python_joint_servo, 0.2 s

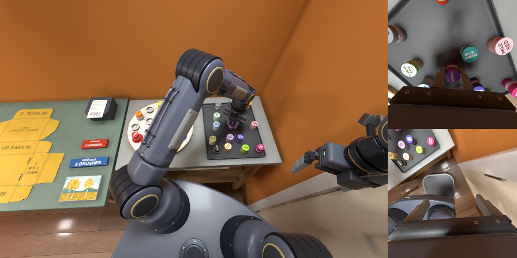R joints -20 -16 -2 120 -20 83 21, 262 -229 313, 0 0 -100, 0 -100 0, 110. L joints -27 62 -11 78 -12 48 16, 531 15 42, 0 0 -100, -24 -97 0, 31. Torso joints 530. Base. Head 22 58. Camera 37 25 729, 49 20 -85, 38 -93 0
right.servo_j([-0.340, -0.281, -0.030, 2.095, -0.342, 1.447, 0.375])
right.gripper.move(0.110)
left.servo_j([-0.466, 1.086, -0.197, 1.366, -0.207, 0.834, 0.272])
left.gripper.move(0.031)
torso.move(0.530)
base.move(0.000, 0.000, 0.000)
head.move(0.386, 1.015)

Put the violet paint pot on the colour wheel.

left.servo_j([-0.488, 1.001, -0.200, 1.399, -0.204, 0.890, 0.276])
left.gripper.move(0.000)
head.move(0.385, 1.014)
